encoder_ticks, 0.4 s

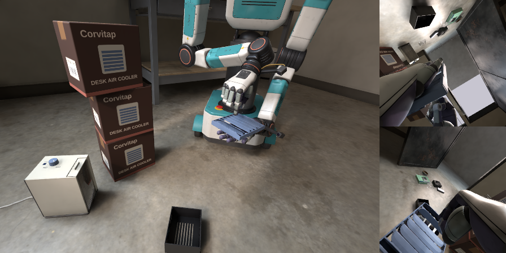R joints 11 12 -61 122 -55 -98 79, 358 -17 337, 14 -7 -99, 86 -48 15, 0, tips 22 45 80, 18 49 119, 6 36 87, -8 32 78, -19 32 71. L joints 0 -2 -13 67 153 -73 21, 366 19 332, 47 -21 86, -62 62 49, 27, tips 55 -104 74, 27 -141 92, 5 -150 97, -17 -142 92, -40 -121 80. Torso joints 8. Camera 919 -44 575, -85 -19 -49, -24 97 5
2177,2179,1356,3436,1418,936,2948,0,22,45,80,18,49,119,6,36,87,-8,32,78,-19,32,71,2054,2029,1901,2814,3788,1215,2292,27,55,-104,74,27,-141,92,5,-150,97,-17,-142,92,-40,-121,80,8

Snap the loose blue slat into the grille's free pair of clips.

2205,2183,1411,3397,1501,980,2950,0,21,45,80,18,49,119,6,36,87,-9,32,79,-19,32,70,2053,2029,1901,2814,3788,1215,2293,27,55,-104,74,27,-141,92,5,-149,98,-17,-143,92,-40,-120,80,9
